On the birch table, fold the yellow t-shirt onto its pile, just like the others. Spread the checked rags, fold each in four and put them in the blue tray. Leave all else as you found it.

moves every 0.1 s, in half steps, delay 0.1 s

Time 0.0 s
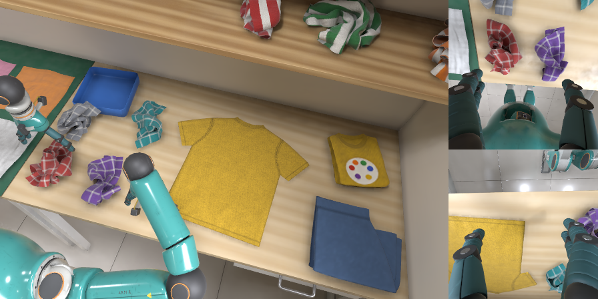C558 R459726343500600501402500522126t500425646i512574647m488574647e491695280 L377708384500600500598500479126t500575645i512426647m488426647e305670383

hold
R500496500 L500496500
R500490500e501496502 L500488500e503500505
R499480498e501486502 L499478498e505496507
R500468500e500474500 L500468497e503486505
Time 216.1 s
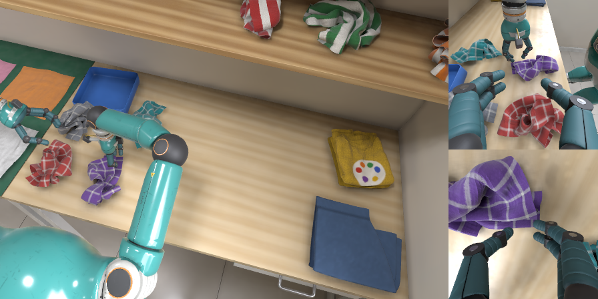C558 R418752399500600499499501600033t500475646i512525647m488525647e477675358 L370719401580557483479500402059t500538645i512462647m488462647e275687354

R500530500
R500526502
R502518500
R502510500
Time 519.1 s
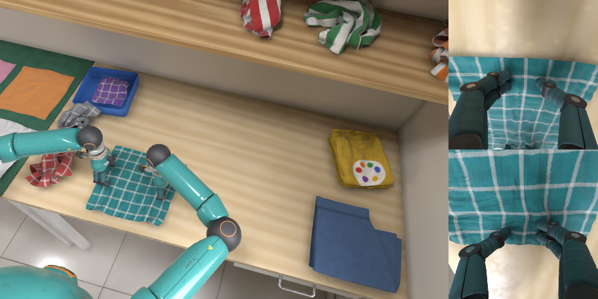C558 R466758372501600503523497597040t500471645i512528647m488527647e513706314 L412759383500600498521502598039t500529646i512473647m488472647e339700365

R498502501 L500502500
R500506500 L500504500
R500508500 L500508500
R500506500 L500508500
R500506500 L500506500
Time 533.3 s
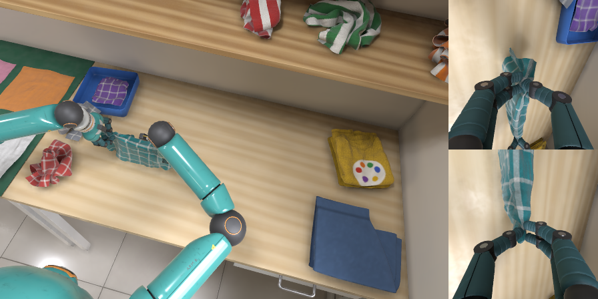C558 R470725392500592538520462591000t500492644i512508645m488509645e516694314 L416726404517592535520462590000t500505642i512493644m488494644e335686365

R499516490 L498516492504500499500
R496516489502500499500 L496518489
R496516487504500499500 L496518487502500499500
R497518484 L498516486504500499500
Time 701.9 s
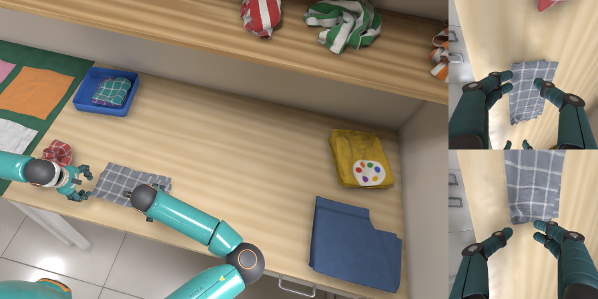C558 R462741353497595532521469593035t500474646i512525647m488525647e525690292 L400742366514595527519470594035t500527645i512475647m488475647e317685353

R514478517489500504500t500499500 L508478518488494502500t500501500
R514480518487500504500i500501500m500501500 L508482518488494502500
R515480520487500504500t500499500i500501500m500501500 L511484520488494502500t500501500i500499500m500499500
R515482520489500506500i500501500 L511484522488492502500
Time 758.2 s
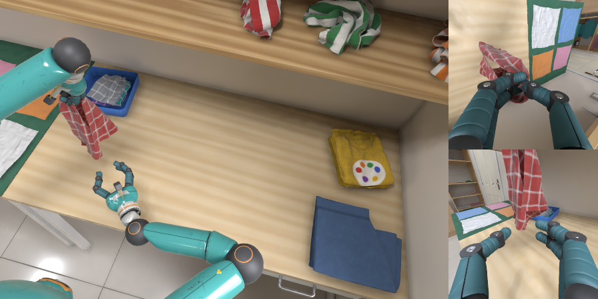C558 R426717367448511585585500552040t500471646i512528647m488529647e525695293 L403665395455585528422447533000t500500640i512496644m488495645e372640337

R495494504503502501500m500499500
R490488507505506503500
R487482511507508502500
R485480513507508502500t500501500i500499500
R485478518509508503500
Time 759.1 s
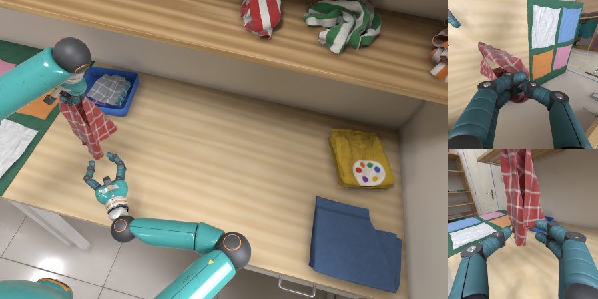C558 R420709373458499591591498542039t500472646i512527647m488528647e516700304 L403665395455585528422447533000t500500640i512496644m488495645e372640337

R483476524510510505500
R483478526509512503500
R485480526509512503500
R485484526509510503500
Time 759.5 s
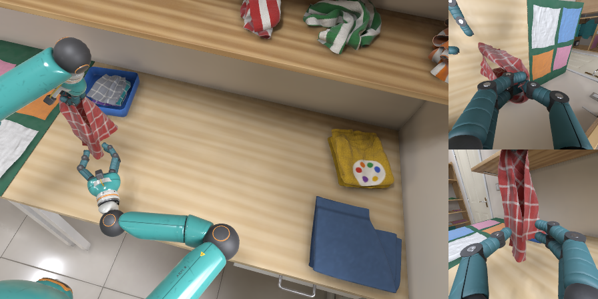C558 R417704378466491594594498534038t500472646i512527647m488527647e508703310 L403665395455585528422447533000t500500640i512496644m488495645e372640337

R488484527509510503500
R490484526509510503500e471504522
R492486526508508504500 Le502494493
R492490526508508504500
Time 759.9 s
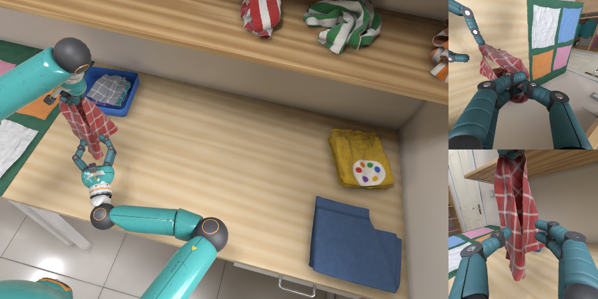C558 R414700384473484595596499527038t500472646i512527647m488527647e502704314 L403665395455585528422447533000t500500640i512496644m488495645e373639336

R493490523507508502500
R494494521505506503500
R496494520505506503500
R497496518
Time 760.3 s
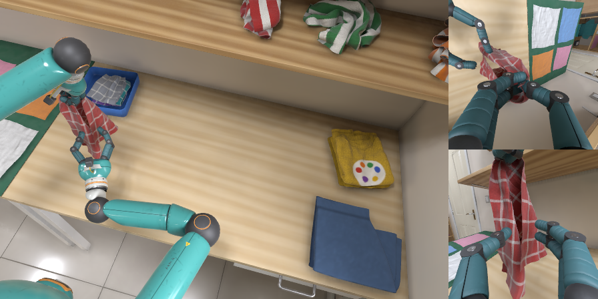C558 R413698389478479595597500522038t500472646i512527647m488527647e498706317 L403665395455585528422447533000t500500640i512496644m488495645e373639336

R498496513503504501500
hold
R499500503
hold
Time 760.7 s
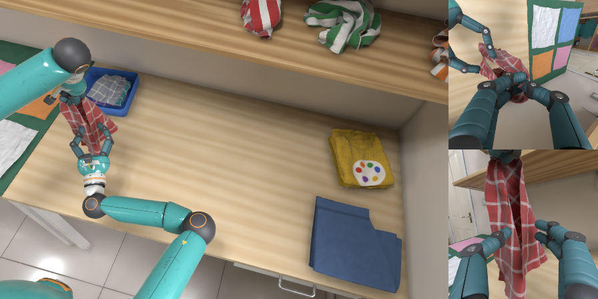C558 R413698391481477595598500520038t500472646i512527647m488527647e496706317 L403665395455585528422447533000t500500640i512496644m488495645e373639336

R500500500
hold
hold
hold
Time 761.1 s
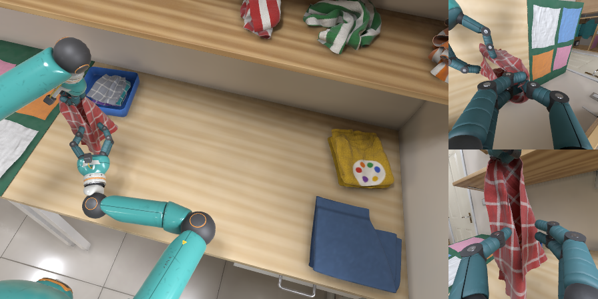C558 R413698392481477595598500520038t500472646i512527647m488527647e496706317 L403665395455585528422447533000t500500640i512496644m488495645e373639336

hold
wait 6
R502494499
R503488501502500499500
R503484503504500501500
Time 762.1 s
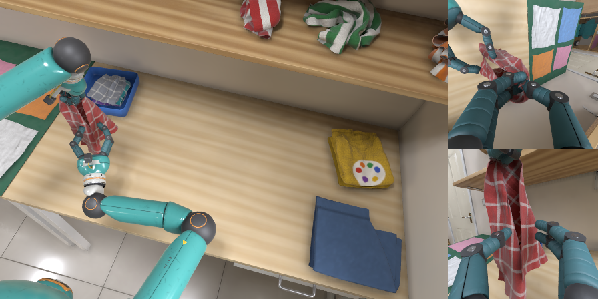C558 R413696392481477595598500520038t500472646i512527647m488527647e496706317 L403665395455585528422447533000t500500640i512496644m488495645e373639336

R505482503
R506482504
R504482507502500499500
R503486510e503486501
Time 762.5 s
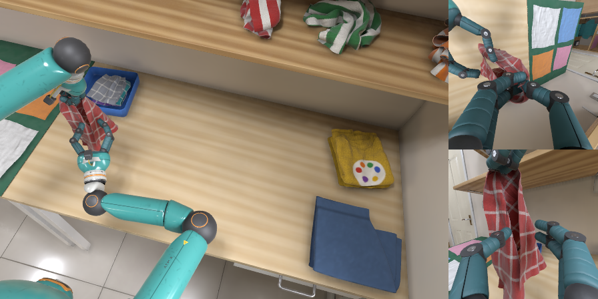C558 R414693393481475595598500520038t500472646i512527647m488527647e497704317 L403665395455585528422447533000t500500640i512496644m488495645e373639336

R504490511503500501500e501488502
R503494516
R504498520
R505498522
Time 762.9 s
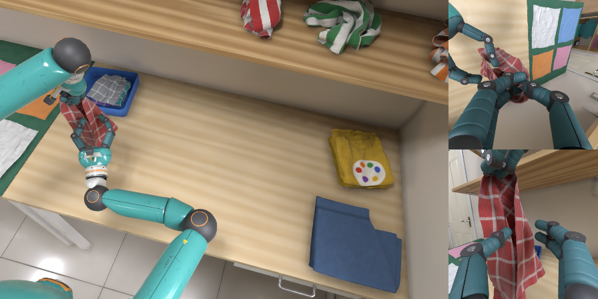C558 R415691396481474595598500520038t500472646i512527647m488527647e497703318 L403665395455585528422447533000t500500640i512496644m488495645e373639336

R505498522
R504500518
R503502516
R503504516
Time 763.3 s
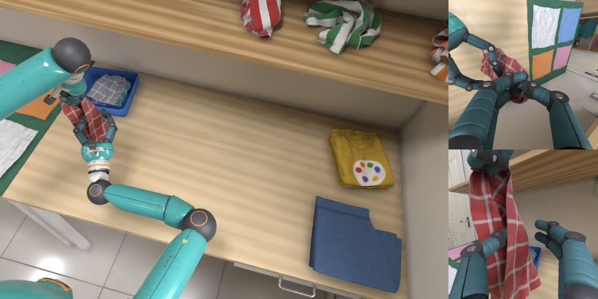C558 R416691400481474595598500520038t500472646i512527647m488527647e496702318 L403665395455585528422447533000t500500640i512496644m488495645e373639336

R503506516
R502506512
R501504510
hold
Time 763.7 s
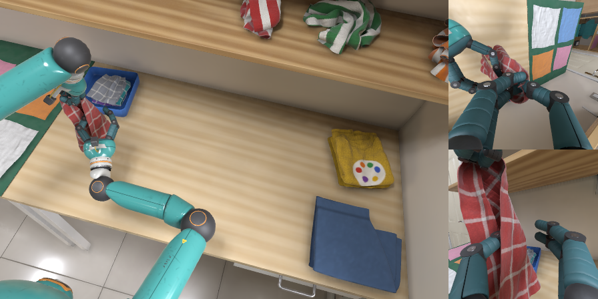C558 R416692403481474595598500520038t500472646i512527647m488527647e496703318 L403665395455585528422447533000t500500640i512496644m488495645e373639336

hold
hold
hold
hold
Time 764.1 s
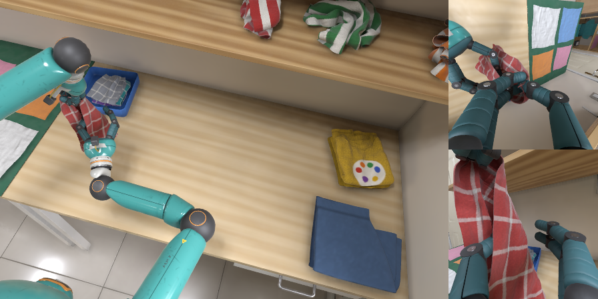C558 R416692403481474595598500520038t500472646i512527647m488527647e496703318 L403665395455585528422447533000t500500640i512496644m488495645e373639336

hold
hold
hold
hold
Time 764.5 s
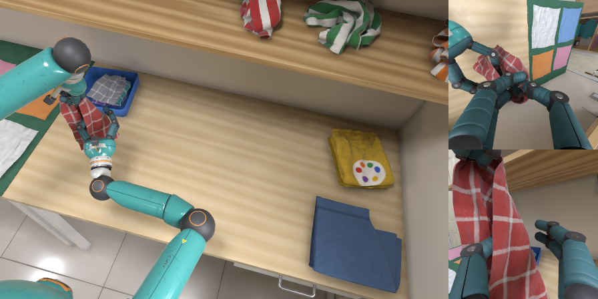C558 R416692403481474595598500520038t500472646i512527647m488527647e496703318 L403665395455585528422447533000t500500640i512496644m488495645e373639336

hold
hold
hold
hold
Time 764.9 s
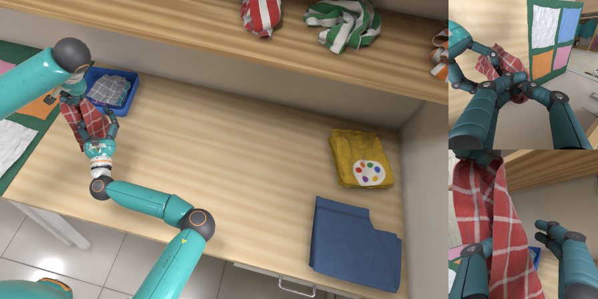C558 R416692403481474595598500520038t500472646i512527647m488527647e496703318 L403665395455585528422447533000t500500640i512496644m488495645e373639336

hold
hold
hold
hold
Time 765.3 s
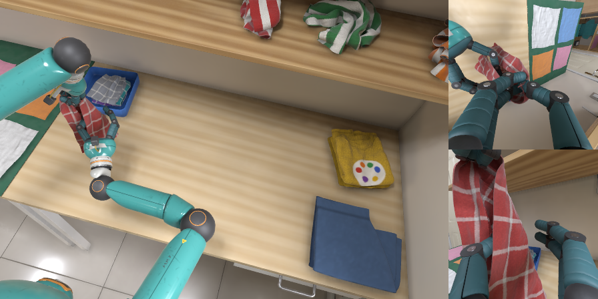C558 R416692403481474595598500520038t500472646i512527647m488527647e496703318 L403665395455585528422447533000t500500640i512496644m488495645e373639336

hold
hold
hold
hold
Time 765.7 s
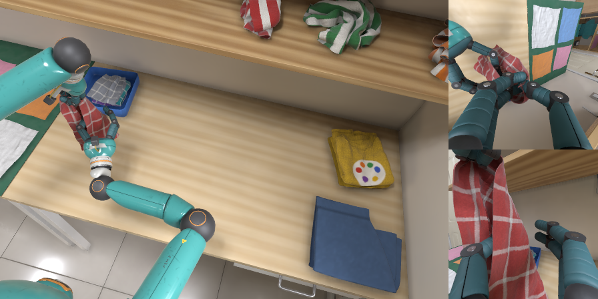C558 R416692403481474595598500520038t500472646i512527647m488527647e496703318 L403665395455585528422447533000t500500640i512496644m488495645e373639336

hold
hold
hold
hold
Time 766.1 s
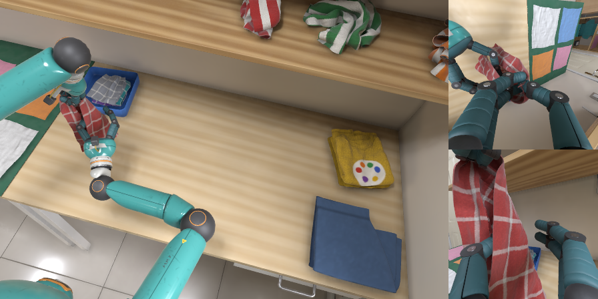C558 R416692403481474595598500520038t500472646i512527647m488527647e496703318 L403665395455585528422447533000t500500640i512496644m488495645e373639336

hold
hold
hold
hold
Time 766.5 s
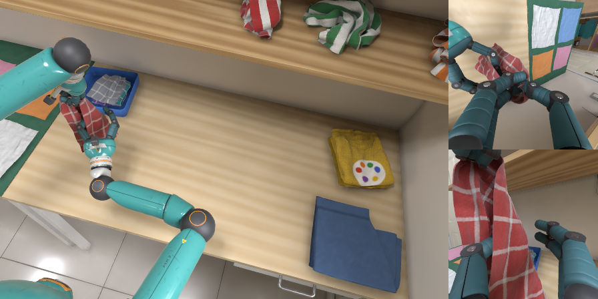C558 R416692403481474595598500520038t500472646i512527647m488527647e496703318 L403665395455585528422447533000t500500640i512496644m488495645e373639336

hold
hold
hold
hold
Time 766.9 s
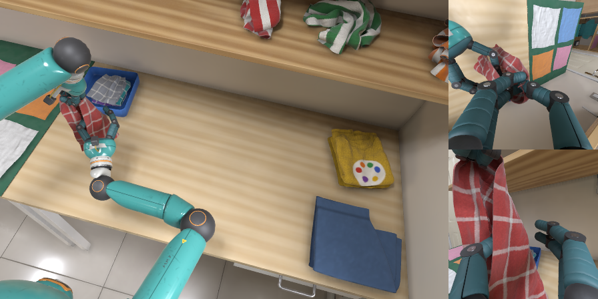C558 R416692403481474595598500520038t500472646i512527647m488527647e496703318 L403665395455585528422447533000t500500640i512496644m488495645e373639336

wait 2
R499504498
R499508496499504498500t500501500i500499500m500499500
R496510495497506499500
R494512496498506501500
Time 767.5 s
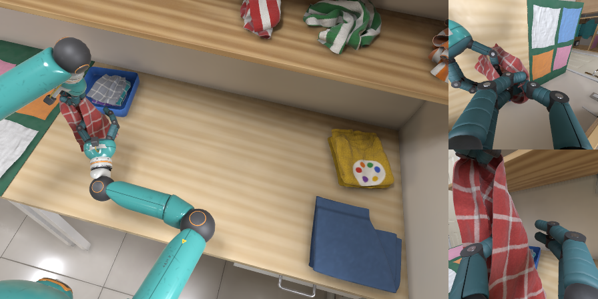C558 R416693403482474595598499518037t500472646i512527647m488527647e495704318 L403665395455585528422447533000t500500640i512496644m488495645e373639336

R496514493498506501500
R496516493497508499500e489504506
R495516491497508499500e487504506
R495518491498508501500e487510504
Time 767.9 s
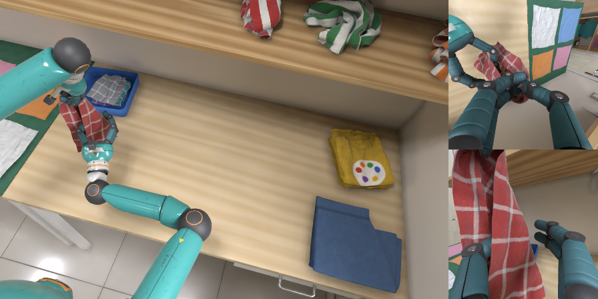C558 R415696401487476596599500513037t500473646i512526647m488526647e492706320 L403665395455585528422447533000t500500640i512496644m488495645e373639336

R495522491498506501500
R498522492498506501500t500501500i500499500m500499500
R498520492497508499500
R498520492497508499500
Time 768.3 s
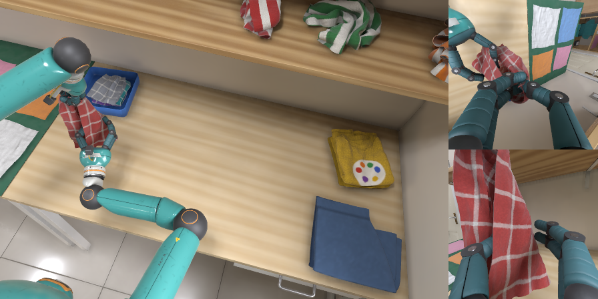C558 R415701399492477597600500508036t500473646i512526647m488526647e489709320 L403665395455585528422447533000t500500640i512496644m488495645e373639336

R496520493498506501500
R496518495498504501500
R499514496498504501500
R499512496
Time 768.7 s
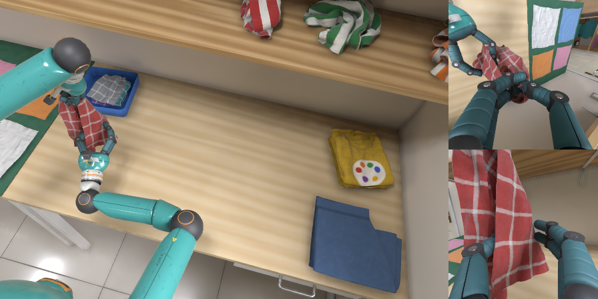C558 R414705398496479598600500504035t500474646i512525647m488525647e487712320 L403665395455585528422447533000t500500640i512496644m488495645e373639336

hold
hold
hold
hold
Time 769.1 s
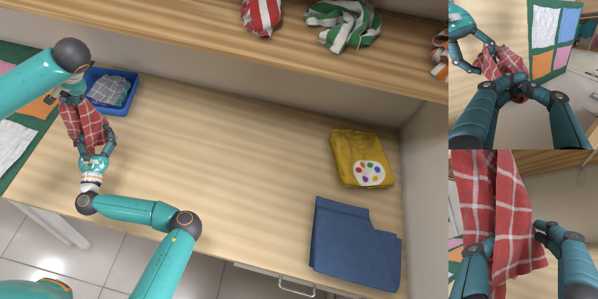C558 R414706398497479598600500503035t500474646i512525647m488525647e487712320 L403665395455585528422447533000t500500640i512496644m488495645e373639336

hold
hold
hold
hold
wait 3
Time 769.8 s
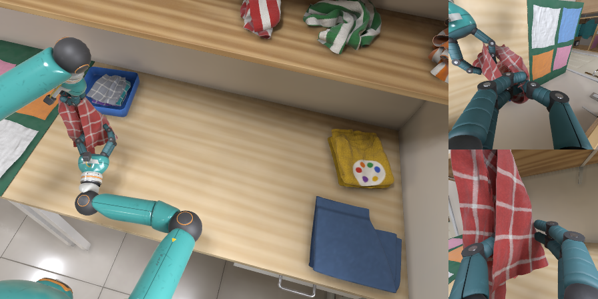C558 R414706398497479598600500503035t500474646i512525647m488525647e487712320 L403665395455585528422447533000t500500640i512496644m488495645e373639336

hold
hold
hold
R501502496
R499506492497502499500
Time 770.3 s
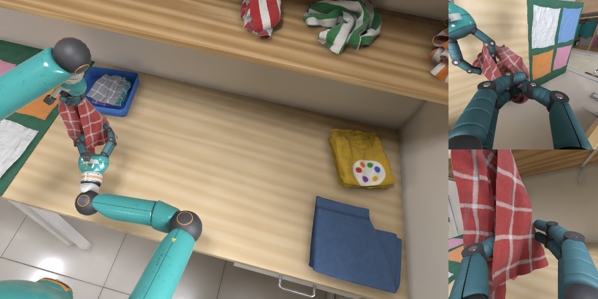C558 R414706397497479598600500503035t500474646i512525647m488525647e487712320 L403665395455585528422447533000t500500640i512496644m488495645e373639336

R499508490
R496508489
R496510489e500500500
R498512488498500501500
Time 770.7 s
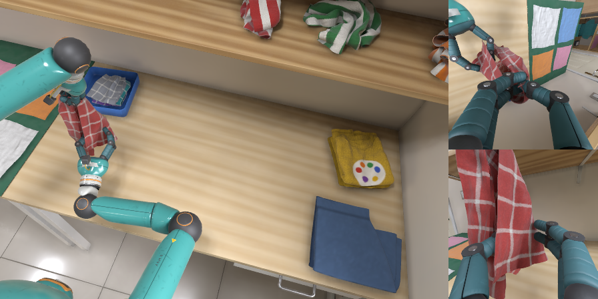C558 R414708395498480598600500502035t500474646i512525647m488525647e487713320 L403665395455585528422447533000t500500640i512496644m488495645e373639336

R498510486
R498512486497500499500t500501500i500499500m500499500
R496510489497500499500
R499510490
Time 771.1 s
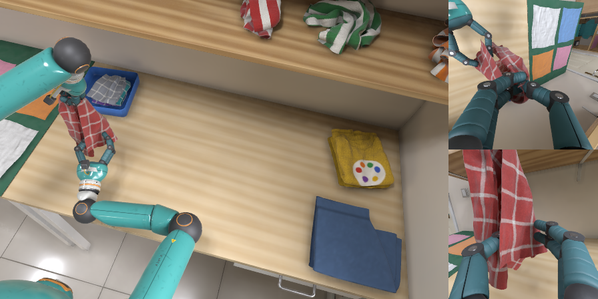C558 R413710393497482598600499502034t500474646i512525647m488525647e487714319 L403665395455585528422447533000t500500640i512496644m488495645e373639336

R499508490498500501500
R498506492
hold
R499502498
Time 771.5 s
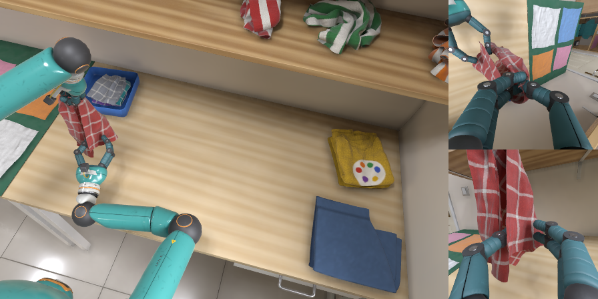C558 R412712391498483598600500502033t500475646i512525646m488525647e487716319 L403665395455585528422447533000t500500640i512496644m488495645e373639336

hold
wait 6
R498500501t500502500i500499500m500498500
Rt500507498i500495499m500494499
R496500499t500505500i500495500m500495500
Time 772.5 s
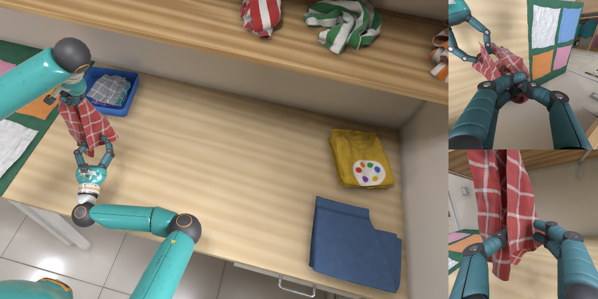C558 R412712391498483598600500502029t500477645i512523646m488523647e486716319 L403665395455585528422447533000t500500640i512496644m488495645e373639336

R496500499t500504500m500495500
R496500499t500503501i500496501m500496500
R496498499t500504500i500496500m500495500
R496498499t500505500i500495500m500495500
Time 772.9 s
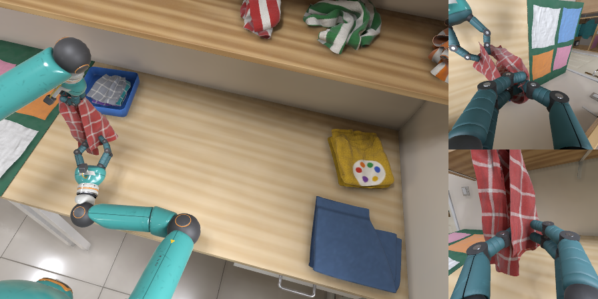C558 R411712391498483598600500502018t500482645i512518647m488517647e486716319 L403665395455585528422447533000t500500640i512496644m488495645e373639336

R496500499t500503499i500497499m500497499
R494502500t500512495i500490496m500491496
Rt500504500i500495500m500495500
R496500501i500498501m500498501
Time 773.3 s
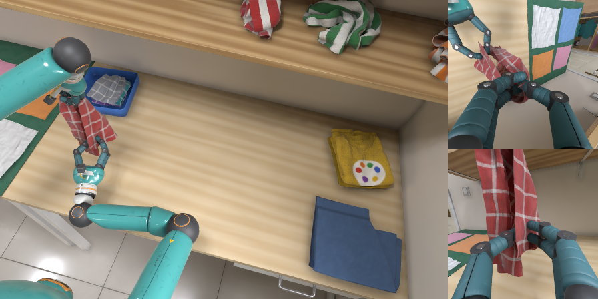C558 R410712391498483598600500502004t500490643i512511645m488511645e485716320 L403665395455585528422447533000t500500640i512496644m488495645e373639336

R496500501t500499503i500499502m500499502
Rt500502501i500497501m500497501
Rt500504500i500496500m500496500
Rt500505500i500495500m500495500
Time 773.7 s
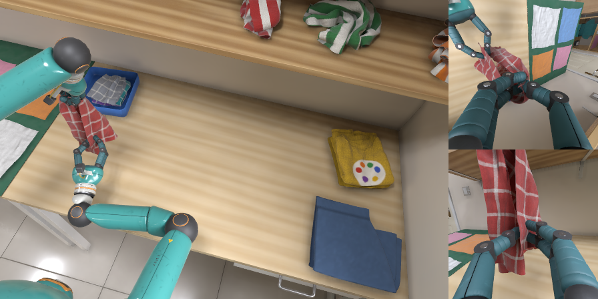C558 R410712391498483598600500502002t500490645i512509647m488508647e484716320 L403665395455585528422447533000t500500640i512496644m488495645e373639336

Rt500505500i500495500m500495500
Rt500505500i500495500m500495500
Rt500506499i500494499m500494499
Rt500508496i500493497m500493497
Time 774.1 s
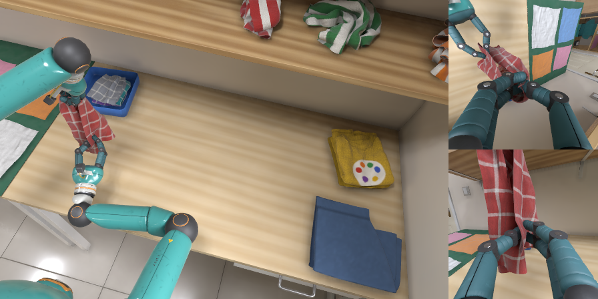C558 R410712391498483598600500502000t500493647i512506648m488506648e484716320 L403665395455585528422447533000t500500640i512496644m488495645e373639336

Rt500519489i500484492m500483492
Rt500529481i500476487m500476486
Rt500530480i500475486m500474485
hold
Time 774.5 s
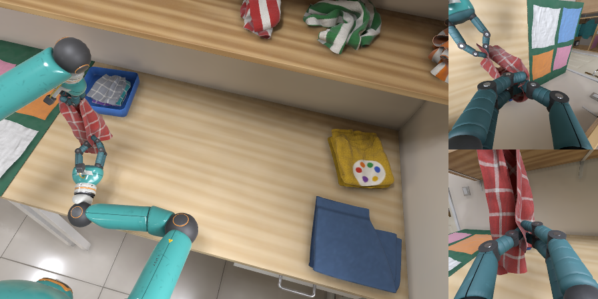C558 R410712391498483598600500502000t500496645i512503646m488504647e484716320 L403665395455585528422447533000t500500640i512496644m488495645e373639336

Ri500477487
hold
hold
hold
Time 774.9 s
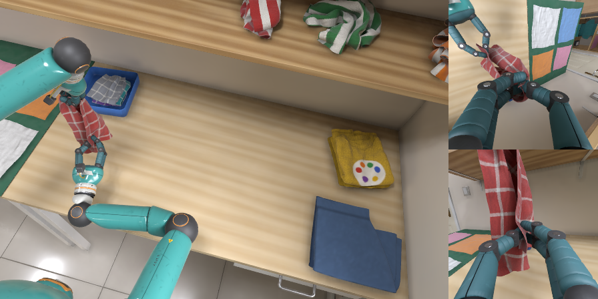C558 R410712391498483598600500502000t500496645i512503646m488504647e484716320 L403665395455585528422447533000t500500640i512496644m488495645e373639336

hold
hold
hold
hold
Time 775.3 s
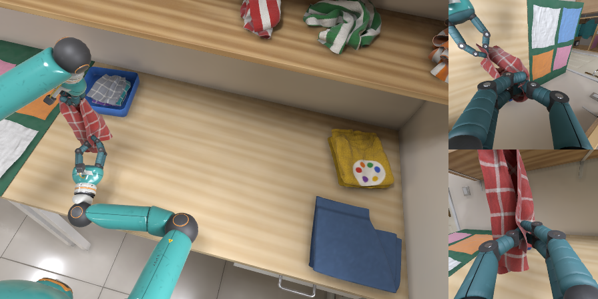C558 R410712391498483598600500502000t500496645i512503646m488504647e484716320 L403665395455585528422447533000t500500640i512496644m488495645e373639336

hold
hold
hold
hold
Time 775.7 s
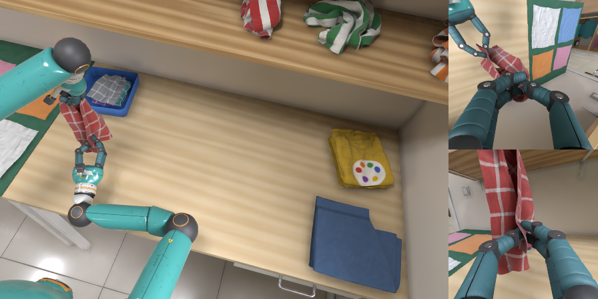C558 R410712391498483598600500502000t500496645i512503646m488504647e484716320 L403665395455585528422447533000t500500640i512496644m488495645e373639336

hold
hold
hold
hold
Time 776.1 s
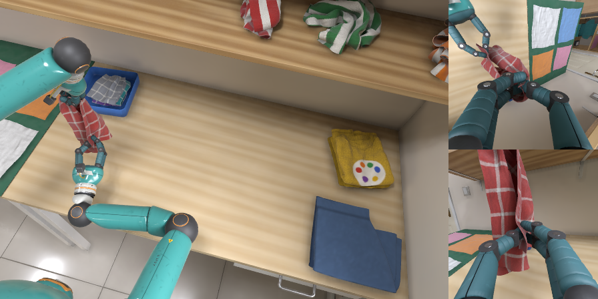C558 R410712391498483598600500502000t500496645i512503646m488504647e484716320 L403665395455585528422447533000t500500640i512496644m488495645e373639336

hold
hold
hold
R506500498500494500500 L500500500502502499500
R511498496499488498500 L501500497503506501500
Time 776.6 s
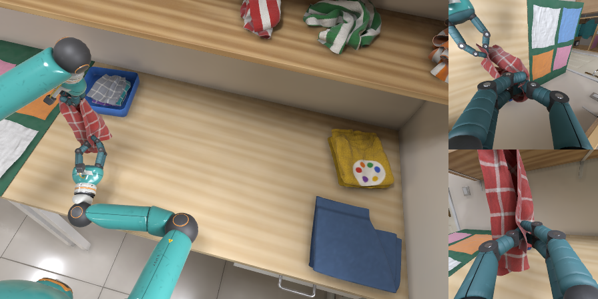C558 R410712391498483598600500502000t500496645i512503646m488504647e484716320 L403665395455585528422447533000t500500640i512496644m488495645e373639336

R516498497499484496500e543478488 L501500497503508501500
R516498497499484496500e543476488 L502500499502508499500
R516498497499482496500 L502500499502508499500
R516500497499482496500 L502502499501510502500
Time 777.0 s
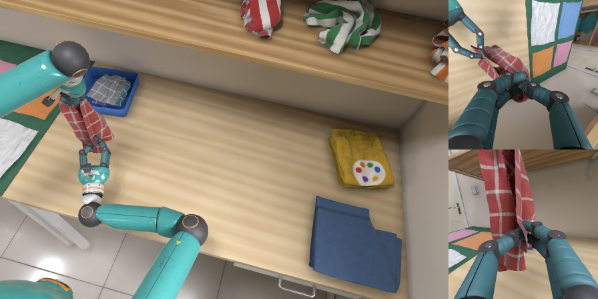C558 R413712390485484598599497514000t500496645i512503646m488504647e495712317 L403665395456584532424446536000t500500640i512497644m488495645e369637336

R520496496500482494500 L502500499503512501500
R522496495500482494500 L503502501502512499500
R522496495500482494500 L501502502502510499500
R522496495499484492500 L501502502503510501500
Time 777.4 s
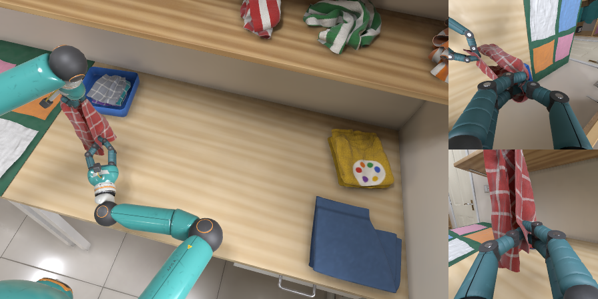C558 R417711389472485595596493527000t500496645i512503646m488504647e505707312 L403666395459583537427445542000t500500640i512497644m488495645e365636336

R523494495499484490500 L502500499503512501500
R526494496499482490500 L504500499503514501500
R526494496499482490500 L503502501503514501500
R528494495498482488500 L503502501503514501500
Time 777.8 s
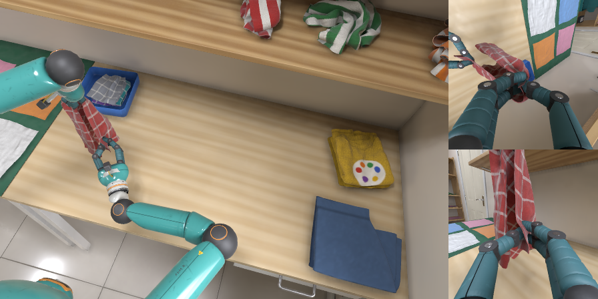C558 R422710388459489591591487539000t500497645i512503646m488504647e514701305 L404666396462582542432444547000t500500640i512497644m488495645e362635336

R530492497496484489500 L503502501504514501500
R533490498498486486500 L503502503504514501500
R535488499498486486500 L502502506503516501500
R540486502498488486500 L502502508502516499500
